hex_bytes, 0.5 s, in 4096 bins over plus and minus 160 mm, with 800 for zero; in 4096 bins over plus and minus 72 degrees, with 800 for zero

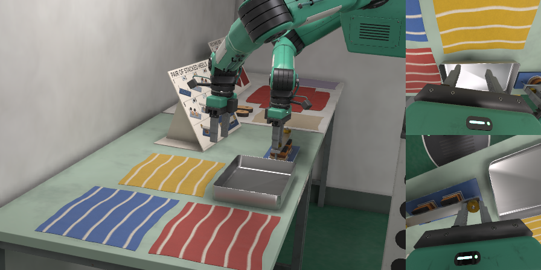R 273 531 1894, 0 100 0, -41 0 -91, 27. L 76 464 1701, 0 100 0, 46 0 89, 61. Base. Camera 614, 2 26 96, 100 -6 0

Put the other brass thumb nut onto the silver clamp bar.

8057E48108027FFE37E3E800800800800800800731800800800
